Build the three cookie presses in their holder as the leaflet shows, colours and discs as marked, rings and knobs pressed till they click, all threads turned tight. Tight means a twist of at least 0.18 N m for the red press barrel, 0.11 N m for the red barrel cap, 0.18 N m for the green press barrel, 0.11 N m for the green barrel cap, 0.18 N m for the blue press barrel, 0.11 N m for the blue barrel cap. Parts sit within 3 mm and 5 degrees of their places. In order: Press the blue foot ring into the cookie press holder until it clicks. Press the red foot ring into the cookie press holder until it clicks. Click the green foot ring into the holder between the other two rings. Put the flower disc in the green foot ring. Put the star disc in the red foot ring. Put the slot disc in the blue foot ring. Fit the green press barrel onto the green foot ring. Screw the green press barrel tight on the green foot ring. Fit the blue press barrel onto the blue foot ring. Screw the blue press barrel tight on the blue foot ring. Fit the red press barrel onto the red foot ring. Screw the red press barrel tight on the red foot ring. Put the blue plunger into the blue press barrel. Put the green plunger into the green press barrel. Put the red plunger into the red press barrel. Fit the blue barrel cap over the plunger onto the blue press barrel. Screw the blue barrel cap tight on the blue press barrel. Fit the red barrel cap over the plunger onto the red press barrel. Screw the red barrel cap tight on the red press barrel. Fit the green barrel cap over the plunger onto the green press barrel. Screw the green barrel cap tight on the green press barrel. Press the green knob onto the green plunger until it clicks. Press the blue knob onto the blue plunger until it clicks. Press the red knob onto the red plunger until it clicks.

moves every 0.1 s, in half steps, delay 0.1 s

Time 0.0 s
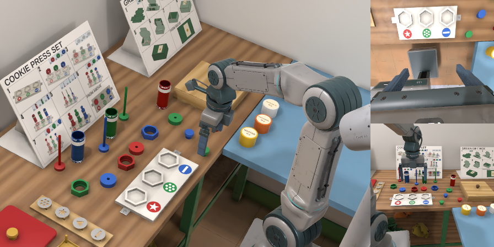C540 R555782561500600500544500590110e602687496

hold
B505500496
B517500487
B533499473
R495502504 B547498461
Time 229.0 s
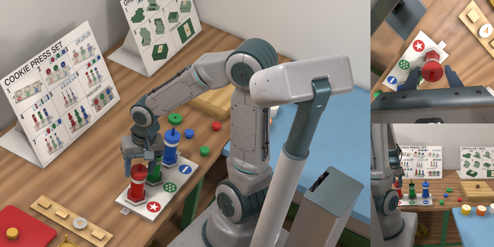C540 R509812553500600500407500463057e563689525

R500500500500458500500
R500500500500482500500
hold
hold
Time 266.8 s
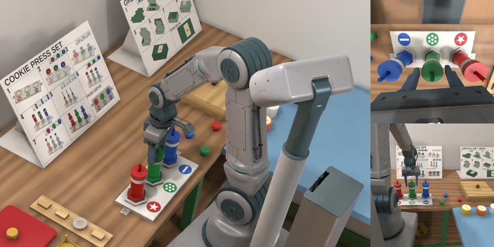C540 R521812573500600500463500407057e559690527

R500498500500406500500
R500500500500400500500
R500500500500400500500
R500500500500400500500
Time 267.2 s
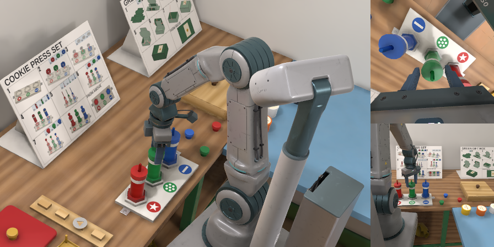C540 R521812573500600500535500406057e561689528

R500500500498400499500
R500500500498400499500
R500500500500402500500
R500500500500402500500
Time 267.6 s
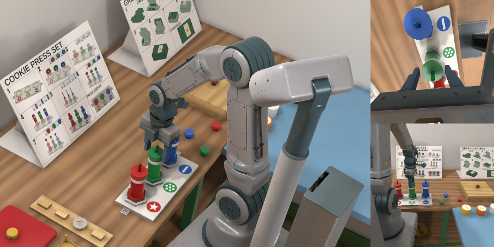C540 R521812573500600500587500452057e561690528

R500500500501400498500
R500502500501400498500
R502500501500400500500
R502500501500400500500
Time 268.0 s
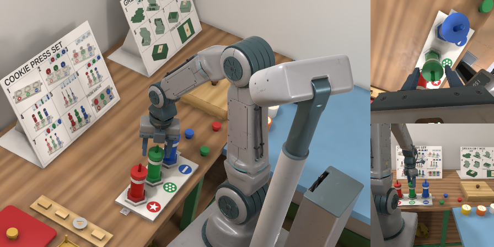C540 R521812573500600500599500511057e561690529

R500500500500400500500
R498500499501400498500
R500500500501402498500
R500500500500402500500
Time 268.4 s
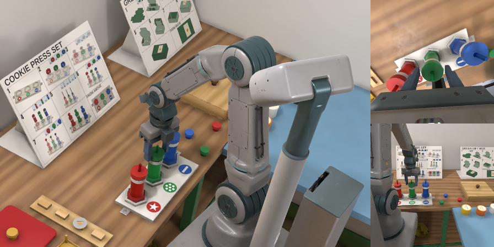C540 R521812573500600500568500573057e562690529

R500500500498400499500
R500500500500400500500
R500500500501400498500
R502500501501400498500
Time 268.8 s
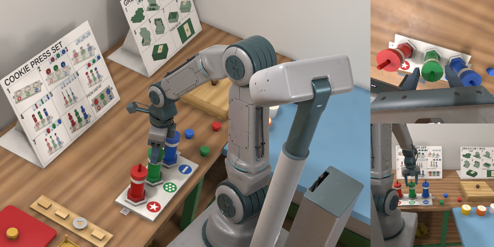C540 R521812573500600500496500600057e562690530

R500500500500400500500
R500500500500400500500
R500500500500402500500
R500500500500402500500
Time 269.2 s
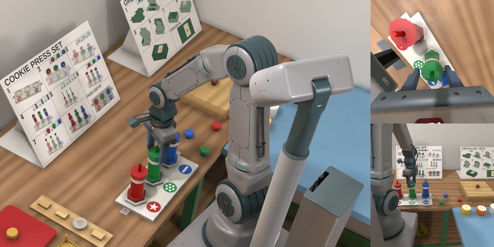C540 R521812573500600500433500574057e563690530

R500500500500400500500
R500500500501400498500
R500500500501400498500
R499500502500402500500
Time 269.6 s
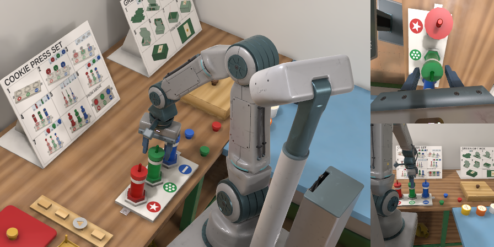C540 R521812573501600501402500521057e563690530

R500500500500412500500
R500500500500430500500
R500500500500456500500
R500500500500480500500
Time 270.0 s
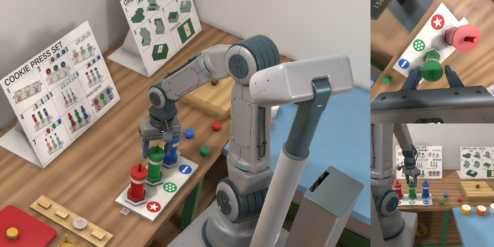C540 R521812573500600501407500463057e564690531

hold
R500498500
R500498500500502500483
hold
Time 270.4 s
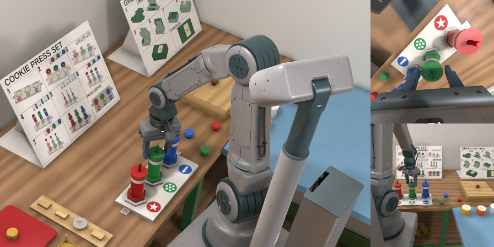C540 R521812573500600501408500461047e564690531

R500500500
R500502500
R500504500
R500506500500500500490
R500508500
R500506500
hold
R500506500500526500500
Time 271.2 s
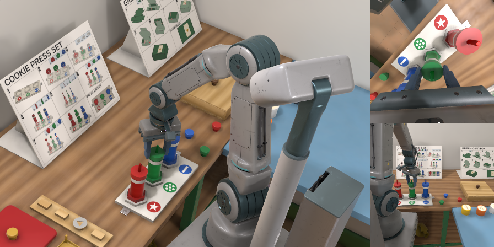C540 R521812573500600501408500461047e564689531

R500506500499564502500
R500506500499592502500
R500504500499598502500
R500504500499598502500
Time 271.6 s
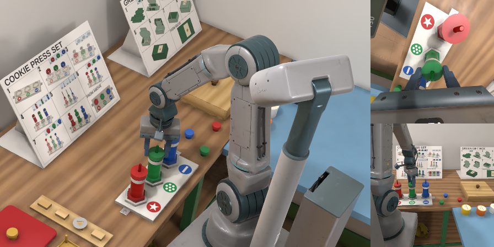C540 R521812574500600501401500514047e564690531

R500506500500600500500
R500506500500600500500
R500506500500600500500
R500504500501600503500
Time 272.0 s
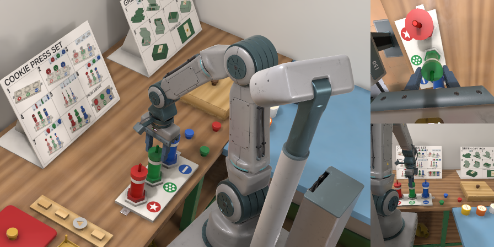C540 R521812573501600500426501568047e563690530

R500504500501600503500
R500506500501598503500
R500506500502598501500
R500506500500600500500
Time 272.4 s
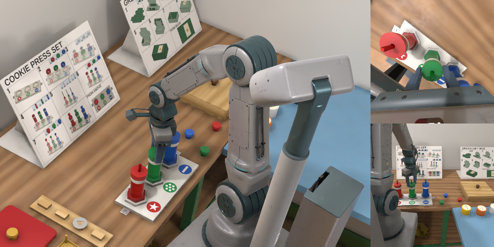C540 R521812573501600500486500599047e562690530

R500506500500600500500
R500504500500600500500
R500506500499598502500
R500506500499598502500
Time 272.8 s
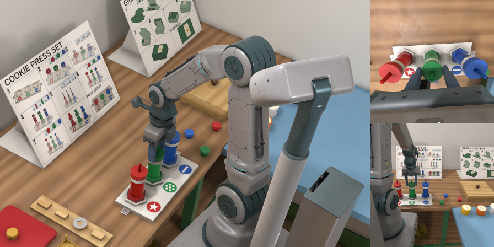C540 R521812573500600499560501580047e561690529

R500506500499600502500
R498504499500600500500
R500506500500600500500
R499506502499600502500
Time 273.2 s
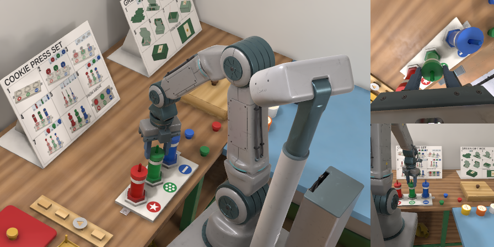C540 R521812573500600499595500532047e561690529

R499504502501600503500
R500506500502598501500
R500506500502598501500
R499504502501600503500
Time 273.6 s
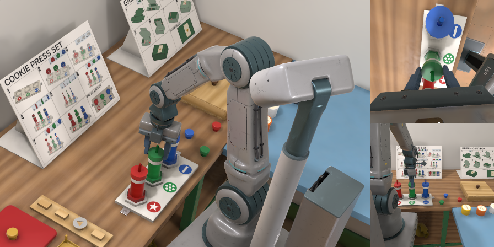C540 R521812573499600499593500464047e561690528

R499506502499600502500
R500506500499600502500
R500504500501598503500
R500504500500598500500
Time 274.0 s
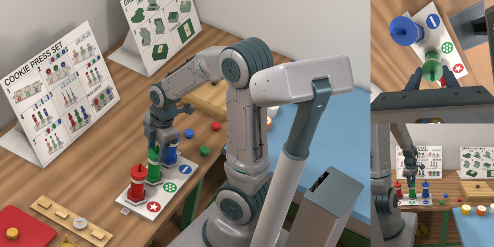C540 R521812573499600500549500413047e560690528

R500506500500600500500
R500506500502600501500
R500506500502592501500
R500504500500576500500
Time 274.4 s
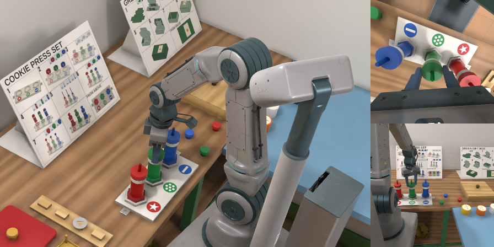C540 R521812573500600500483500401047e559690527

R500504500500554500500
hold
hold
hold
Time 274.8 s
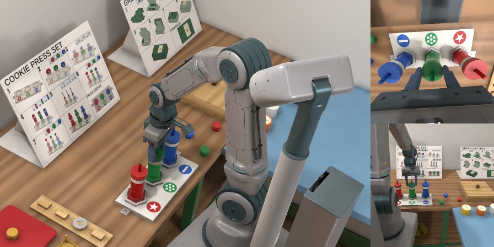C540 R521812573500600500455500411047e559690527

hold
R500500500
hold
R500498500
hold
hold
R500496500
hold
hold
R500494500
hold
R500500500500500500500
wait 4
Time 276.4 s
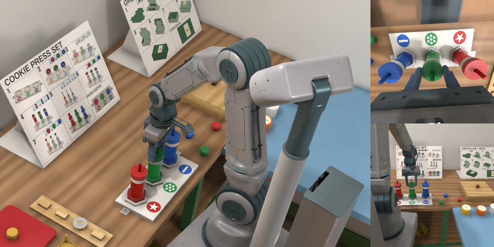C540 R521812573500600500455500411047e559690527

hold
R500500500502502501513
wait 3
R500498500
R500488500
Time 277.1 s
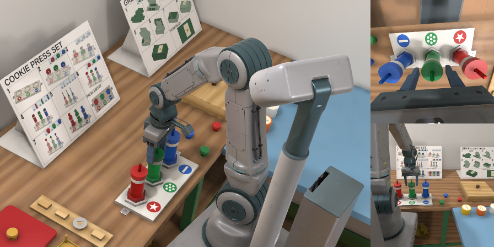C540 R521812573499600501454501411060e559690526

R504474502500498500500
R514452504500494500500
R533440510498488499500
R567446531498478499500
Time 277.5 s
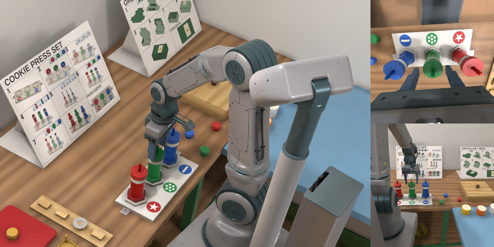C540 R522806574499600501456501410060e567688523

R596468556500466500497
R610500574500454500500
R610530583501448498500
R602562588501444498500
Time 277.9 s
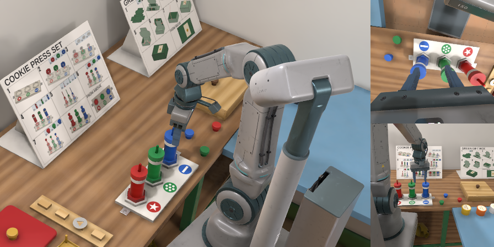C540 R541801586498600500481500402057e570688524

R589582587501446498500
R573596585501454498500
R553598575501464498500
R534580553501478498500
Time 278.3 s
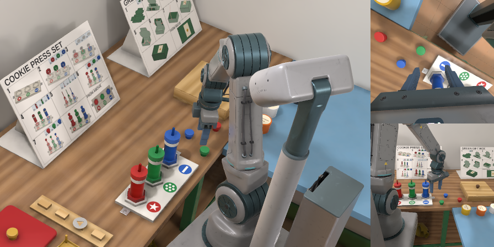C540 R556815601499600500512500401057e560693541

R517554531
R505526513
hold
hold
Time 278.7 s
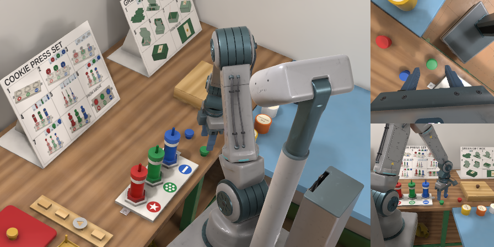C540 R561827609499600500522500402057e556699555

hold
hold
R500502500
R500514500
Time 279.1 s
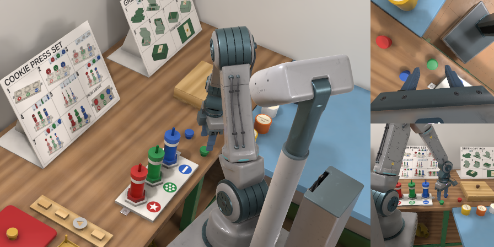C540 R561827609499600500522500402057e556699555

R500528500500500500495
R500542500
R499548497500500500495
R499542497
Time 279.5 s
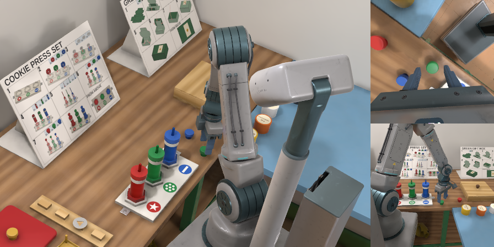C540 R561834609499600500522500402047e555701559

R500530500
R500514500
hold
R500500500
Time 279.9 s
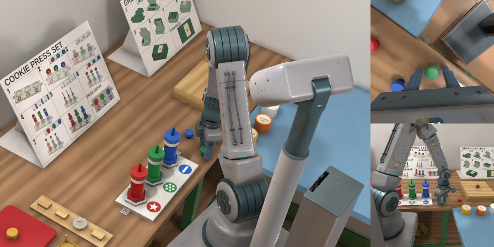C540 R561839609499600500522500402047e554705564

R500500500500500500470
hold
hold
hold
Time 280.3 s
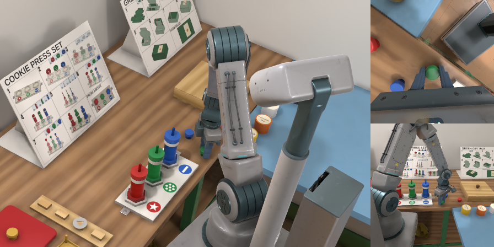C540 R561839609499600500522500402030e554705564

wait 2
R500490500
R499474497
R494450482500496500500
R487428464500488500500
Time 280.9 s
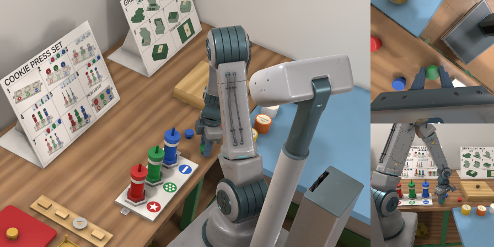C540 R561836608499600500522500402030e554704562

R471406446500480500500
R456392436500474500500
R441390429498468499500
R429394427498464499500
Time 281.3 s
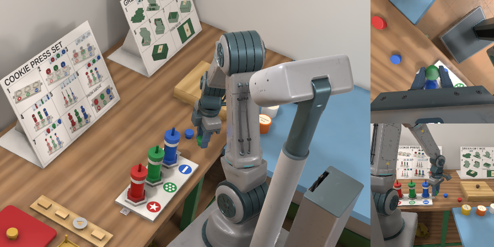C540 R553813595499600500539501408030e562691535

R414406425498464499500
R403418426497466501500
R391446430497470501500
R388472436499476502500
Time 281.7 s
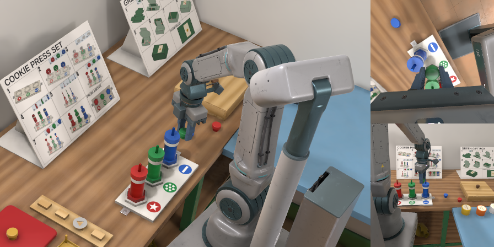C540 R534797580499600500560500420030e573687520

R410496451500484500500
R441508471
R471512488
hold
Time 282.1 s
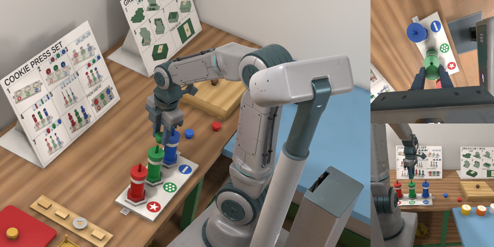C540 R521797573500600500566500424030e571688520

hold
hold
R499506502
R501512503
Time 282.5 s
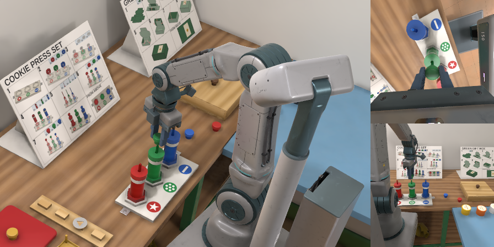C540 R521797573499600500565500424030e570688521

R502518501497500501500
R502518501
R502516501
R500510500
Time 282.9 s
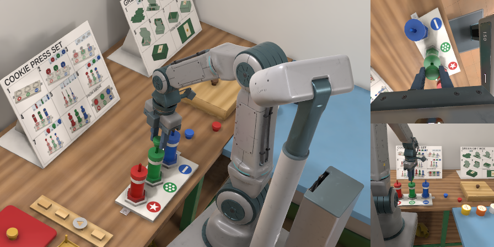C540 R521801573499600498565500424030e567688522

hold
hold
R500500500
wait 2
R500504500
R500508500
